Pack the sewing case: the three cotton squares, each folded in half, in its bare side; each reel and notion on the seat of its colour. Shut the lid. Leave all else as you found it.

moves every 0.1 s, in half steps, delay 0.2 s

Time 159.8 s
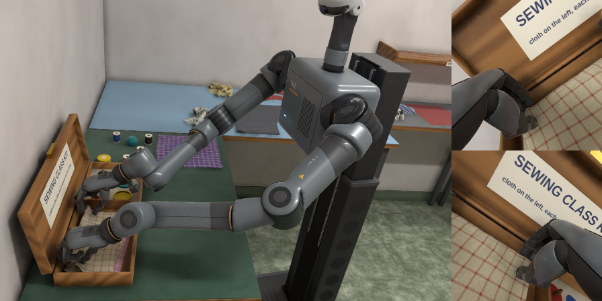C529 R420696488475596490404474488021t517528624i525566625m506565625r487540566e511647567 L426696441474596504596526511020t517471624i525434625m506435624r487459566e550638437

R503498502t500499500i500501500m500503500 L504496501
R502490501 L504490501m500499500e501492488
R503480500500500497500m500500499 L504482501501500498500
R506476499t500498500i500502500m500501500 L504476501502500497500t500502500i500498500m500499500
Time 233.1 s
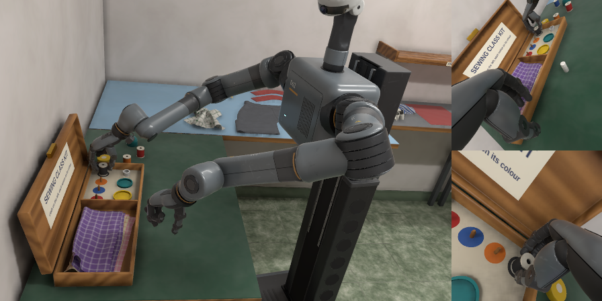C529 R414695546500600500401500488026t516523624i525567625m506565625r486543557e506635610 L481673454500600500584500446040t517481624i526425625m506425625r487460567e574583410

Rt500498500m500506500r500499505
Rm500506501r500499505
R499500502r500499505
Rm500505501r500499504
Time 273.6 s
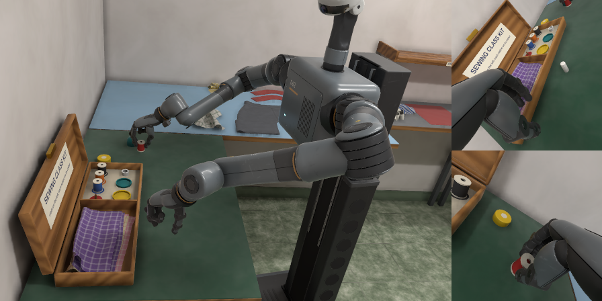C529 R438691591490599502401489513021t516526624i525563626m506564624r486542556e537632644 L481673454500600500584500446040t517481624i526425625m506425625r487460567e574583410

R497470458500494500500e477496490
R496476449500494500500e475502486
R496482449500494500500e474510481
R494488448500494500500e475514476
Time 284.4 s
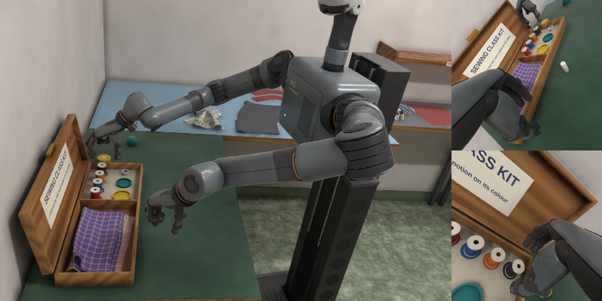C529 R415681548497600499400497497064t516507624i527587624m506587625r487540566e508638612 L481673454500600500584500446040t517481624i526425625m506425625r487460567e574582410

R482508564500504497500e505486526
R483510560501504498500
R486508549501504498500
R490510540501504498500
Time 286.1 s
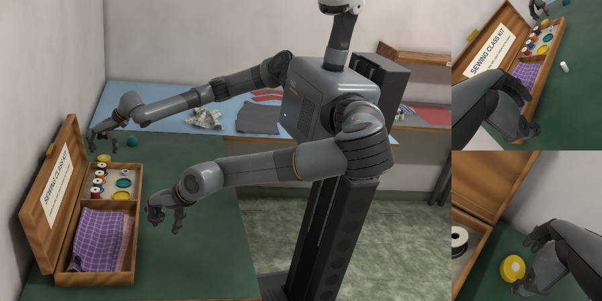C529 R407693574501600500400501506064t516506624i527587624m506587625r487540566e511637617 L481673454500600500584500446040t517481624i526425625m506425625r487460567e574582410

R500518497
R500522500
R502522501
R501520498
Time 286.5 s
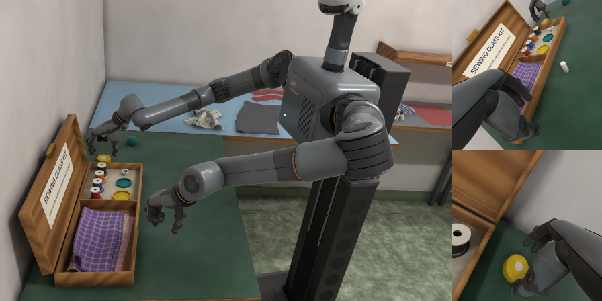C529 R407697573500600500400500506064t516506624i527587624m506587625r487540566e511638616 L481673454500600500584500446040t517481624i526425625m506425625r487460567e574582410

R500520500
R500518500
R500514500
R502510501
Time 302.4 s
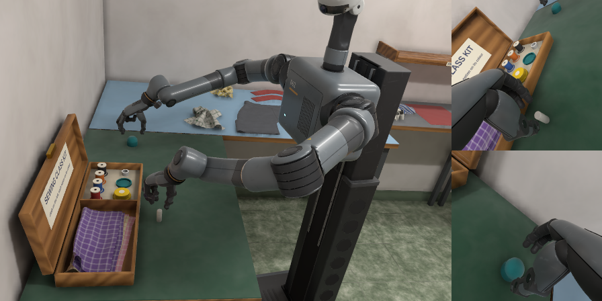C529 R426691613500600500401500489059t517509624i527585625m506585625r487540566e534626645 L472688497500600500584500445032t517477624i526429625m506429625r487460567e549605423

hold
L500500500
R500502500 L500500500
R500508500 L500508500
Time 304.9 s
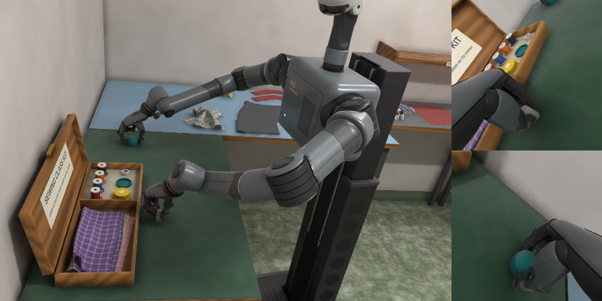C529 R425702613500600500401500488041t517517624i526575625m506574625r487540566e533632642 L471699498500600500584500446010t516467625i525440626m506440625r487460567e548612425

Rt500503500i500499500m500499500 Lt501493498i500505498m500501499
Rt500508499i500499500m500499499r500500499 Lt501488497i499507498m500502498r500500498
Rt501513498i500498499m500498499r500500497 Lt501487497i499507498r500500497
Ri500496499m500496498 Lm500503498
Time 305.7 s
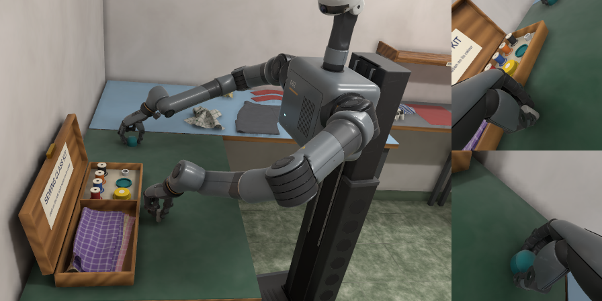C529 R425702613500600500401500488036t517520624i526572625m506572624r487540562e533632642 L471699498500600500584500446008t516465624i525441626m506442624r487460562e548612425

hold
Rm500495499r500501497 Lr500499497
Lm500504498
Lt501488496r500499498
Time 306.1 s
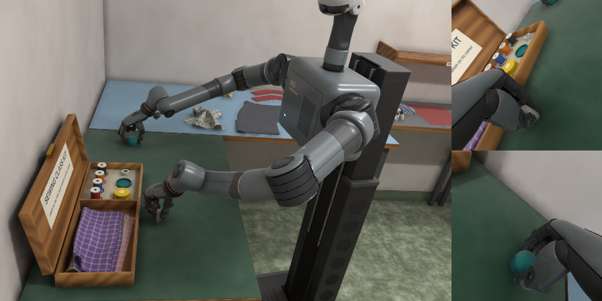C529 R425702613500600500401500488035t517520623i526572625m506571624r487540559e533632642 L471699498500600500584500446008t516465624i525441626m506442624r487459559e548612425

R500496500r500501499 Li499508497r500499498
R500490500
R500482500 Li499509497r500499499
R500474500
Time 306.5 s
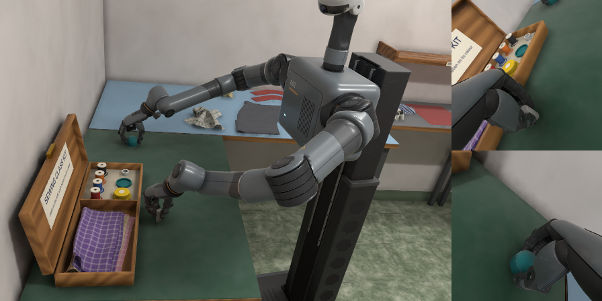C529 R425701613500600500401500488035t517520623i526572625m506571624r487542557e533631642 L471699498500600500584500446007t516465624i525441625m506442624r487458557e548612425

R500470500
R500468500
R501468496500498500500
R501470488
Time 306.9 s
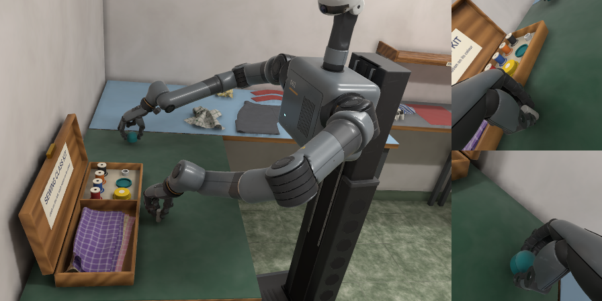C529 R425695613500600500401500488035t517520623i526572625m506571624r487542557e533628644 L471699498500600500584500446007t516465624i525441625m506442624r486457556e548612425

R505470476498496499500e497480508
R506468465500492500500
R508472456500490500500
R510478450500490500500 Lt503487497
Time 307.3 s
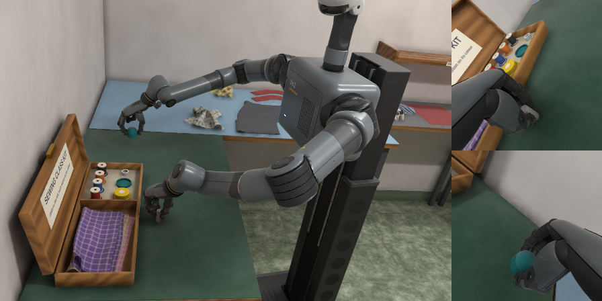C529 R426689608500600500401500485035t517520623i526572625m506571624r487542557e533625645 L471699498500600500584500446007t516465624i525441625m506442624r486457556e548612425

R510484447500490500500
R508492446498488499500
R508494443498488499500
R508494439500488500500 Lt502487496
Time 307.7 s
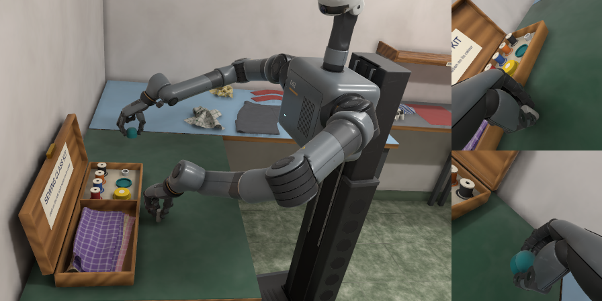C529 R428685597500600500403500477035t517520623i526572625m506571624r487542557e531625645 L471699498500600500584500446007t516465624i525441626m506442624r486457556e548612425

R510496433500486500500
R510498430500484500500
R508496426499484502500
R508496426500484500500
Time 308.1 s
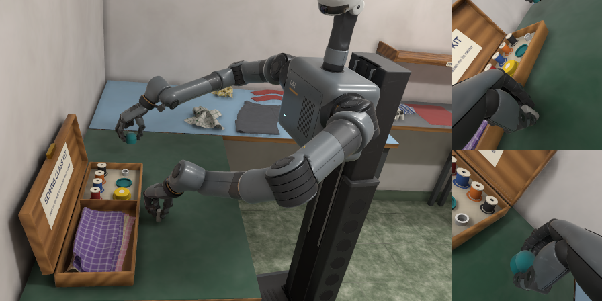C529 R430684583500600500406500467035t517520623i526572625m506571624r487542557e528628641 L471699498500600500584500446007t516465624i525441626m506442624r486457556e548612425

R507496428500484500500
R507498430498484499500
R508500433498484499500
R507500438500486500500
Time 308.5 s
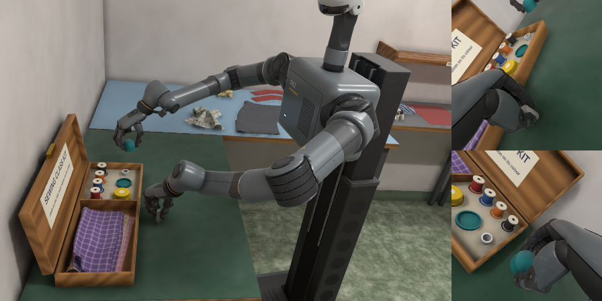C529 R432684567500600500410500456035t517520623i526572625m506571624r487542557e523631636 L471699498500600500584500446007t516465624i525441626m506442624r486457556e548612425

R504500441499486502500
R505500444499486502500
R504502445500486500500
R504504445500488500500
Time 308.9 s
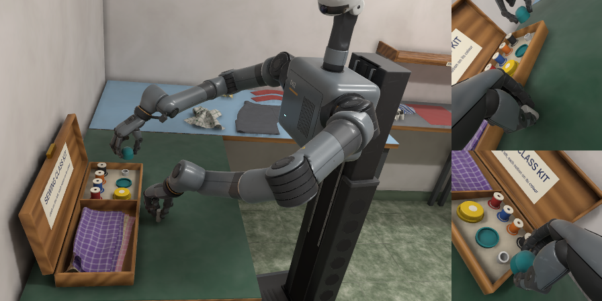C529 R433684554500600500416499446035t517520623i526572625m506571624r487542557e519634630 L471699498500600500584500446007t516465624i525441626m506442624r486457556e548612425

R504504445500488500500
R504504445500488500500
R502506451500488500500
R501506458500490500500e482500477
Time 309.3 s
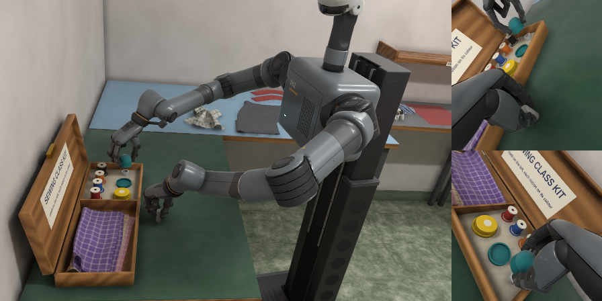C529 R434685542500600500421500438035t517520623i526572625m506571624r487542557e515636623 L471699498500600500584500446007t516465624i525441626m506442624r486457556e548612425

R502504467500492500500
R501502478
R501500488498496499500
R501500496
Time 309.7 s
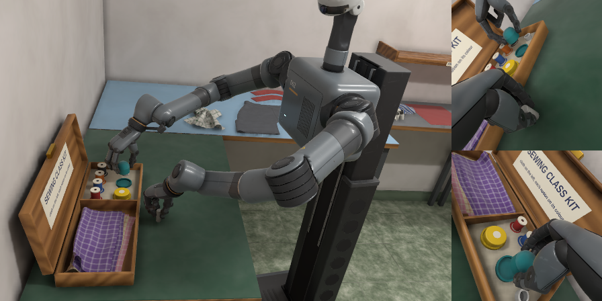C529 R434686535500600500425500434035t517520623i526572625m506571624r487542557e512637619 L471699498500600500584500446007t516465624i525441626m506442624r486457556e548612425

R500500500499500502500
hold
hold
R500502500
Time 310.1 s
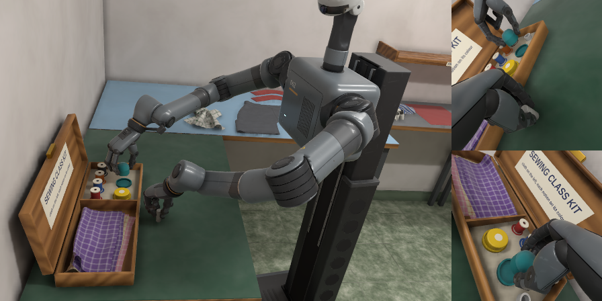C529 R435686534500600499426499433035t517520623i526572625m506571624r487542557e512637619 L471699498500600500584500446007t516465624i525441626m506442624r486457556e548612425

R500508500
R500512500501500498500
R502516501
R503518500
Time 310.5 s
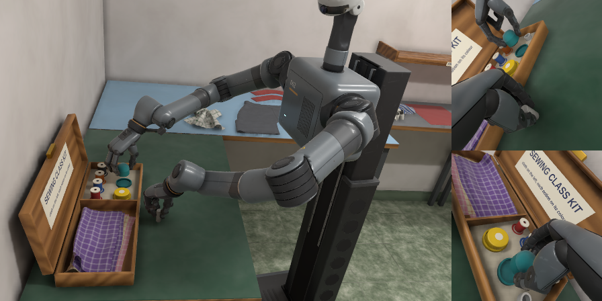C529 R435687534500600500426500433035t517520623i526572625m506571624r487542557e512637618 L471699498500600500584500446007t516465624i525441626m506442624r486457556e548612425

R503522500
R500520500
R500518500
R501514498
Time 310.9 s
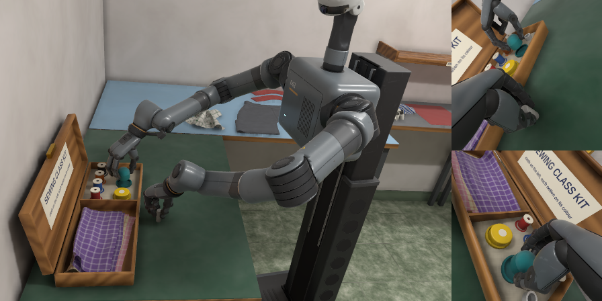C529 R435692534500600500426500433035t517520623i526572625m506571624r487542557e513639618 L471699498500600500584500446007t516465624i525441626m506442624r486457556e548612425

R501508498
R500504500
hold
hold
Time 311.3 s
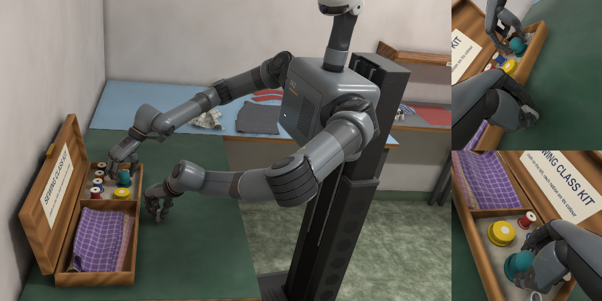C529 R435694534500600500426500433035t517520623i526572625m506571624r487542557e513640617 L471699498500600500584500446007t516465624i525441626m506442624r486457556e548612425

hold
R502500501
R502504501
R500506500
R500508500
R500506500
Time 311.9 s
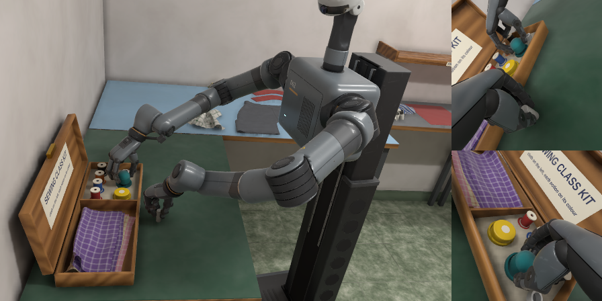C529 R435695534500600500426500433035t517520623i526572625m506571624r487542557e513640617 L471699498500600500584500446007t516465624i525441626m506442624r486457556e548612425

R500506500
R500506500
R500508500
R500506500
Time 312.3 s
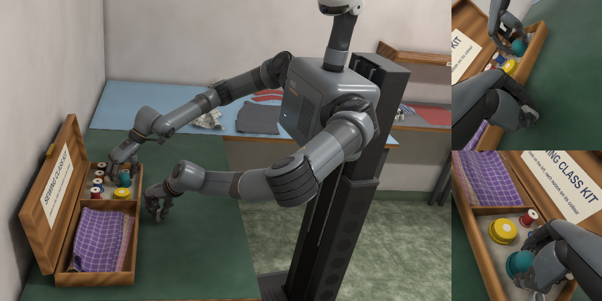C529 R435696534500600500426500433035t517520623i526572625m506571624r487542557e513641617 L471699498500600500584500446007t516465624i525441626m506442624r486457556e548612425

R501506498
R500508500
R500510500
R502500501
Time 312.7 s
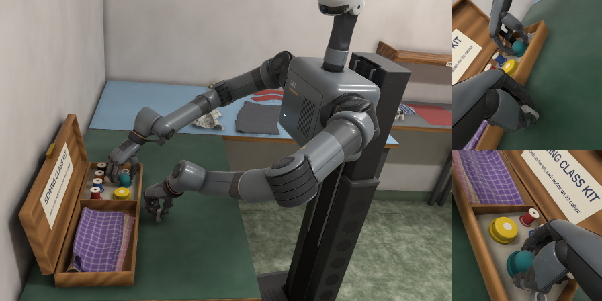C529 R435697534500600500426500433035t517519623i526572625m506571624r487542557e513641617 L471699498500600500584500446007t516465624i525441626m506442624r486457556e548612425

R502498501
R500500500
hold
hold
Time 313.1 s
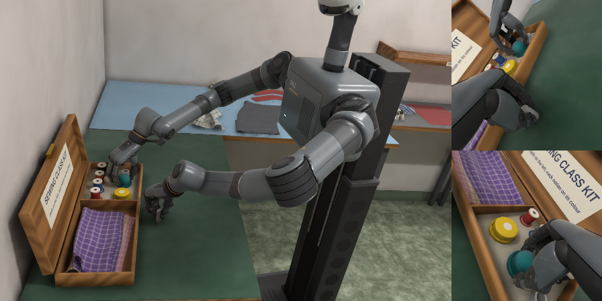C529 R435697534500600500426500433035t517519623i526572625m506571624r487542557e513641617 L471699498500600500584500446007t516465624i525441626m506442624r486457556e548612425

hold
Rt501505499i500497499m500498499
Rt500501500i500499500m500500501
Rt500499500i500501500m500501500
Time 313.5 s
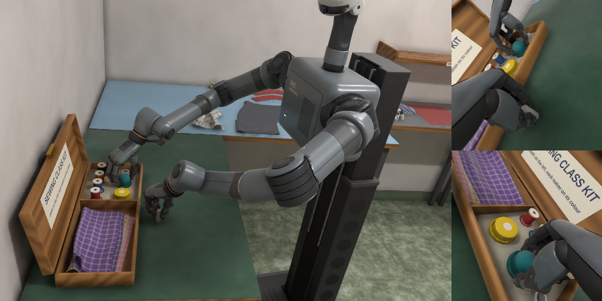C529 R435697534500600500426500433036t517519623i526572625m506571624r487542557e513641617 L471699498500600500584500446007t516465624i525441626m506442624r486457556e548612425

Rt500499500i500502500m500502500
Rt500499500i500503500m500503500
Rt500498500i500503500m500503500 Li499510496m500503499
Rt500497500i500503500m500505500
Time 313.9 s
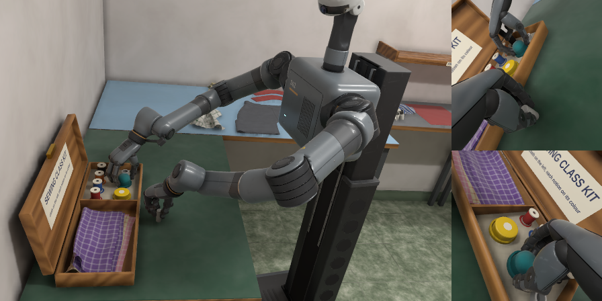C529 R435697534500600500426500433040t517517624i526574625m506573624r487542557e513641617 L471699498500600500584500446007t516465624i525441626m506442624r486457556e548612425

hold
Rt500499500i500502500m500504500r500500501
Rt500501500i500502500r500499505
Rr500498506
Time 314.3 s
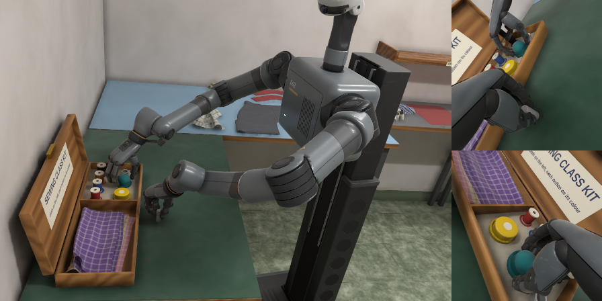C529 R435697534500600500426500433046t517514624i526577625m506578624r487542557e513641617 L471699498500600500584500446007t516465624i525441625m506442625r486457556e548612425

Rr500498506
Rr500500505
Rm500499500
R500494500
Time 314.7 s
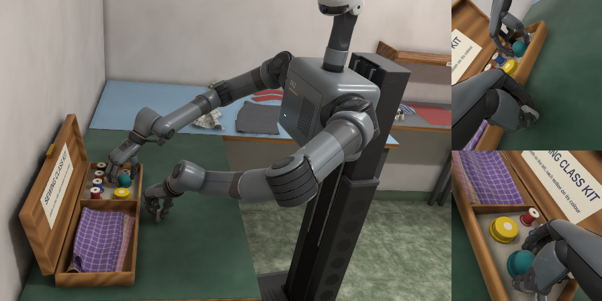C529 R435697534500600500426500433046t517515624i526578625m506579624r487540564e513641617 L471699498500600500584500446007t516465624i525441625m506442625r486457556e548612425

R502486501r500500501
R502476501
R500466500
R500468500
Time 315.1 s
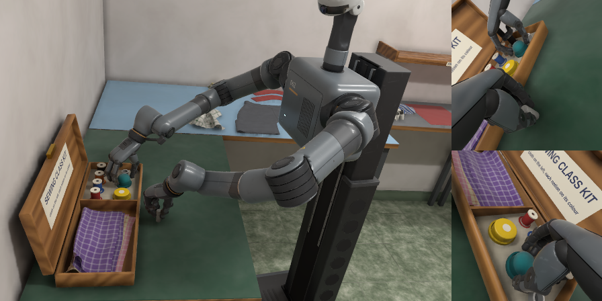C529 R435694534500600500426500433046t517515624i526578625m506578624r487540566e513640617 L471699498500600500584500446007t516465624i525441625m506442625r486457556e548612425

hold
R500496500
hold
hold
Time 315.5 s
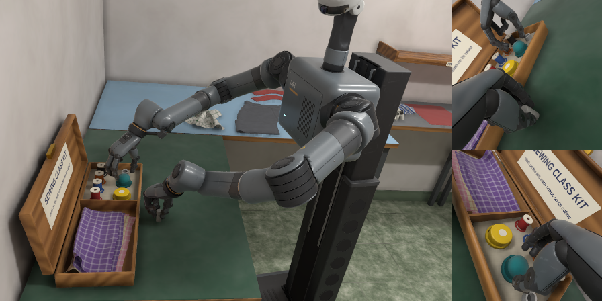C529 R435690534500600500426500433046t517515624i526578625m506578624r487540566e513639618 L471699498500600500584500446007t516465624i525441625m506442625r486457556e548612425

R501490506 L500496500
R500478510502502501500 L500492500
R500470517 L500486500
R500468523t500503500i500497500m500498500 L502482501
R502472531i500498500m500499500 L500476500
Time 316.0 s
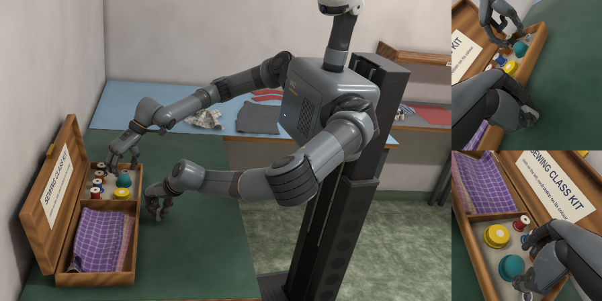C529 R435686536500600501425500434046t517515624i526578625m506578624r487540566e513637620 L471697498500600500584500446007t516465624i525441625m506442625r486457556e548611424

R497478540500502500500t500507500i500496500m500497500r500500498 L500474500
R497482550500504500500t500501500i500499500m500500501r500500501 L500474500
R496484559500506500500t500504500i500497500m500498500r500500499 L499476502
R494484568500506500500t500498500i500501500m500499500r500500501 L495472506
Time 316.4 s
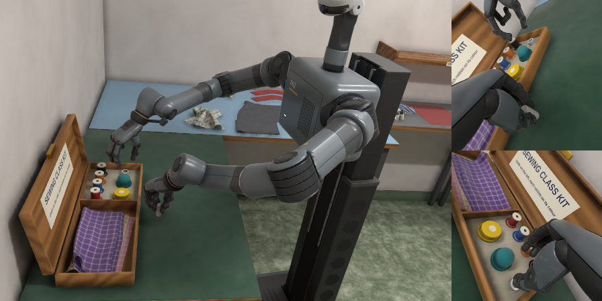C529 R435681545499600501424500435038t517520624i526575625m506576624r487540566e515633626 L471692498500600500584500445007t516465624i525441625m506442625r486457556e548608423

R493484572500508500500i500501500m500499500 L492470514
R494486575500508500500t500498500i500501500 L488470523
R492488574500508500500 L482470531
R490488570500508500500 L478474536
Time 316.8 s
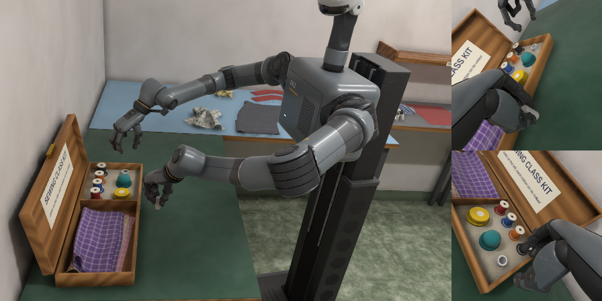C529 R433677560499600500421500439040t517519624i526575625m506575625r487540566e520629635 L470686501500600500584500445007t516465624i525441625m506442625r486457556e546604425

R488488566501508498500t500503500i500497500m500497500 L474480538
R488490563501506498500t500504500i500498500m500498500 L474488538e469492532
R486490562500506500500t501508499i500496499m500496499r500500498e514474521 L473492540
R485490564500508500500t500501500i500499500m500499500r500500501e511470518 L469496544
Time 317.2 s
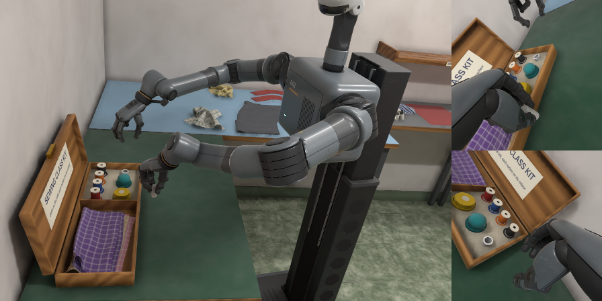C529 R431675575500600501417500444036t517521624i526573625m506573625r487540566e524624640 L464682508500600500584500445007t516465624i525441625m506442625r486457556e540603430

R485490564500508500500r500500501 L467496548
R486492562500508500500r500500501 L464498548
R486492559500506500500 L462496551
R486492552500506500500 L462496551
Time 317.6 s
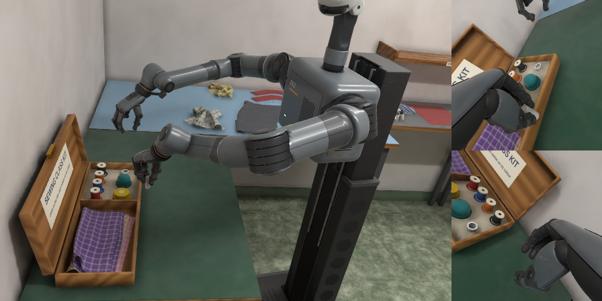C529 R427673588500600500414500449033t517522624i526572625m506572625r487540567e527618644 L457681519501600500584499445007t516465624i525441625m506442625r486457556e533603440

R489492544500506500500 L462498551
R493496532 L463498550
R496498519 L465496546500500503500
R497498510 L469496542
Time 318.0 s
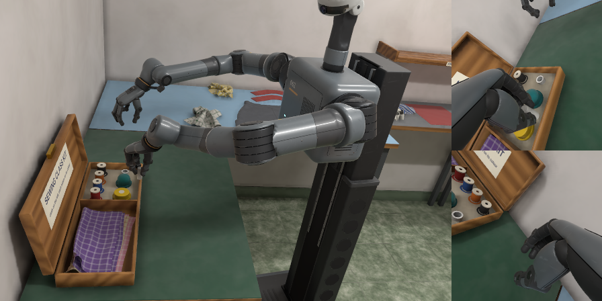C529 R425672598500600500412500452034t517522624i526572625m506572625r487540567e528616646 L449681530501600500584499445007t516465624i525441625m506442625r486457556e527605452

L472500537
L476502532e488500546
L477502530
L476502529
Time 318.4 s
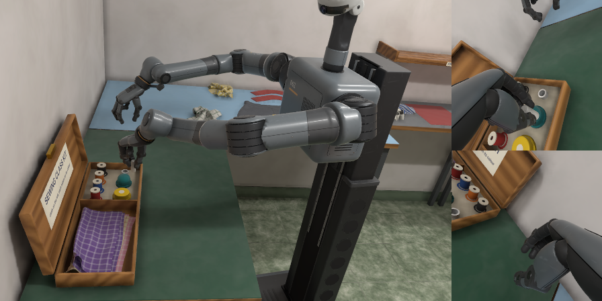C529 R424672599500600500412500452034t517522624i526572625m506572625r487540567e528616646 L443681538500600500584500445007t516465624i525441625m506442625r486457556e524606463

L477506530
L478506529
L481508526
L483508522
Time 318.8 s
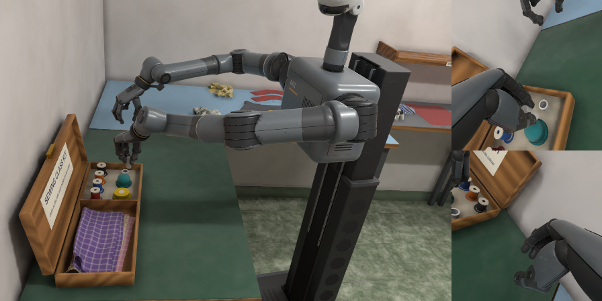C529 R424672599500600500412500452034t517522624i526572625m506572625r487540567e528616646 L438682545500600500584500445007t516465624i525441625m506442625r486457556e522608473

L486506519
L490504513
L494502508
hold
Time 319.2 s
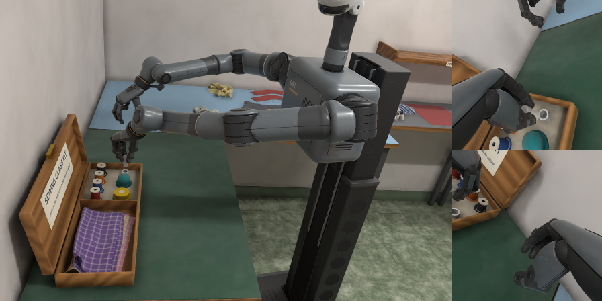C529 R424672599500600500412500452034t517522624i526572625m506572625r487540567e528616646 L435683549500600500584500445007t516465624i525441625m506442625r486457556e523611481

L499500502
hold
hold
L500502500
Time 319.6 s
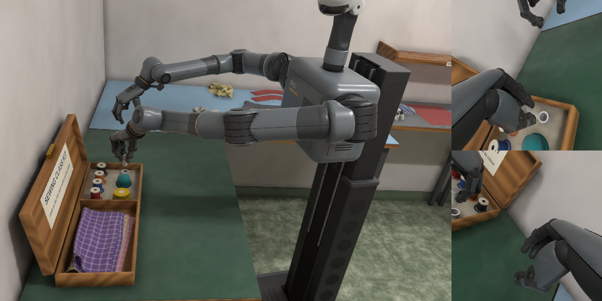C529 R424672599500600500412500452034t517522624i526572625m506572625r487540567e528616646 L434684549500600500584500445007t516465624i525441625m506442625r486457556e523611483

L500506500
L502512501
L500516503
L501518506
L501518506
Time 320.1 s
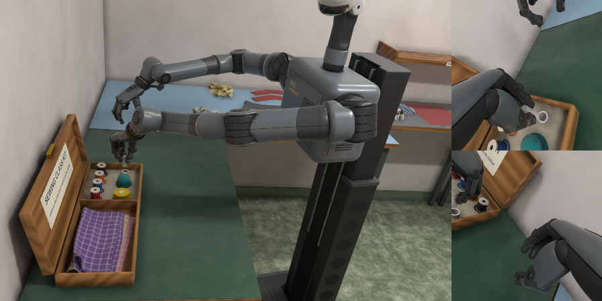C529 R424672599500600500412500452034t517522624i526572625m506572625r487540567e528616646 L434686550500600500584500445007t516465624i525441625m506442625r486457556e523613484

L500514503
L500508500
hold
L500500500
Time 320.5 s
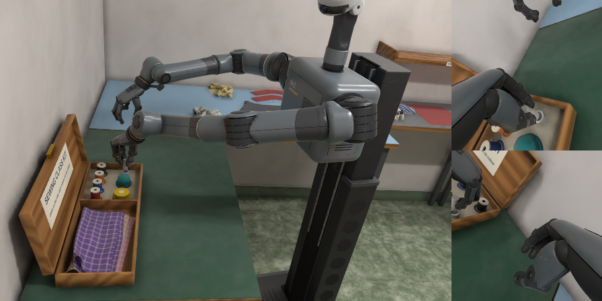C529 R424672599500600500412500452034t517522624i526572625m506572625r487540567e528616646 L434689551500600500584500445007t516465624i525441625m506442625r486457556e524615486

hold
L500500500
hold
L500502500
L500504500
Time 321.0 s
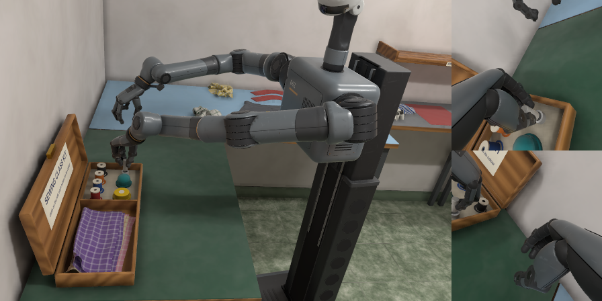C529 R424672599500600500412500452034t517522624i526572625m506572625r487540567e528616646 L434689550500600500584500445007t516465624i525441625m506442625r486457556e524615486

L500506500
L502508501
L502508501
L501506498
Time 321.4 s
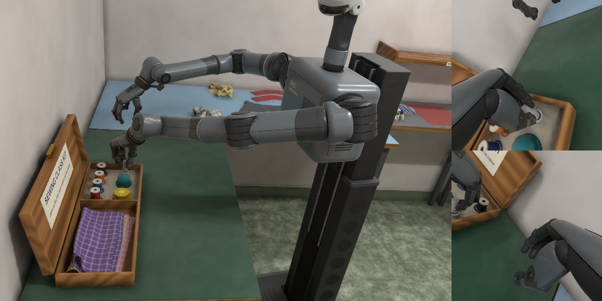C529 R424672599500600500412500452034t517522624i526572625m506572625r487540567e528616646 L434691551500600500584500445007t516465624i525441625m506442625r486457556e524616487

L501506498
L500506500
L500506500
L500506500
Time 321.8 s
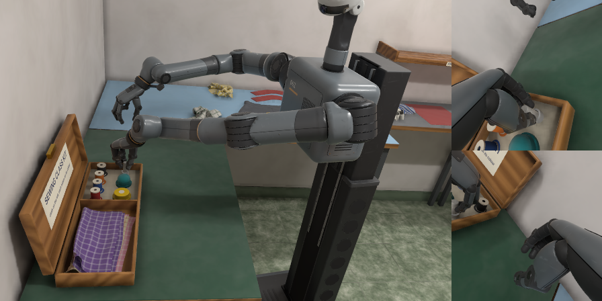C529 R424672599500600500412500452034t517522624i526572625m506572625r487540567e528616646 L434692551500600500584500445007t516465624i525441625m506442625r486457556e525617488

L500506500
L500506500
L500506500
L500506500
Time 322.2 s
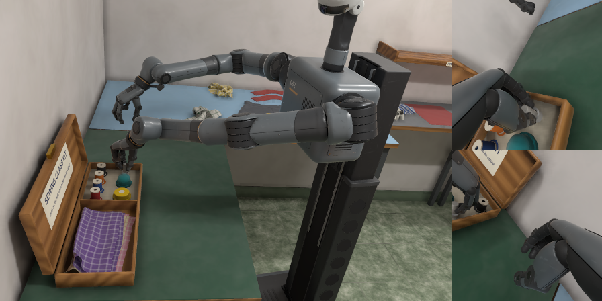C529 R424672599500600500412500452034t517522624i526572625m506572625r487540567e528616646 L434694551500600500584500445007t516465624i525441625m506442625r486457556e525618489

L501506498
L501506498
L500500500
hold
